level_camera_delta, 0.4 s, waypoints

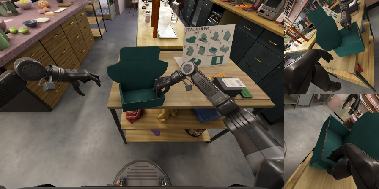R 104 504 419, -13 99 2, -99 -13 -1, 3, tips 11 31 125, 26 47 123, 5 52 125, -11 44 56, -22 42 51. L -259 396 367, 13 99 9, -75 16 -64, 73, tips 15 -3 124, 24 -90 126, 7 -90 125, -10 -40 66, -21 -39 60. Base. Head 0 49. Camera 1400, 0 77 64, 100 0 0

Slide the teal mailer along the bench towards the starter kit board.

R499501501500500500497t506541479i494490494m499481487r500499500l500500500 L499501501500500500501t500500500i500500500m500500500r500500499l499500500 B500496500 E501500
